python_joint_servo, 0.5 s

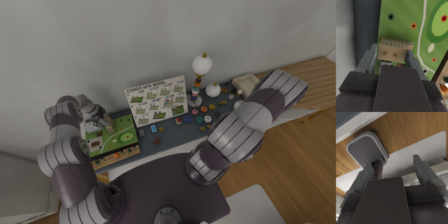R joints 69 8 54 118 -16 -1 -39, 139 -389 139, 1 -1 -100, -26 -97 1, 94. L joints 9 62 22 49 16 50 -110, 576 224 107, 0 -22 -98, -100 0 0, 66. Torso joints 771. Base. Camera 10 -24 874, 52 -19 -83, -34 -94 0
right.servo_j([1.203, 0.139, 0.950, 2.058, -0.272, -0.015, -0.673])
right.gripper.move(0.094)
left.servo_j([0.162, 1.089, 0.388, 0.855, 0.286, 0.866, -1.927])
left.gripper.move(0.066)
torso.move(0.771)
base.move(0.000, 0.000, 0.000)

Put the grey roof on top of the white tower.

right.servo_j([1.201, 0.137, 0.952, 2.056, -0.271, -0.014, -0.672])
left.servo_j([-0.002, 0.799, 0.549, 1.171, 0.256, 0.569, -1.295])
left.gripper.move(0.038)
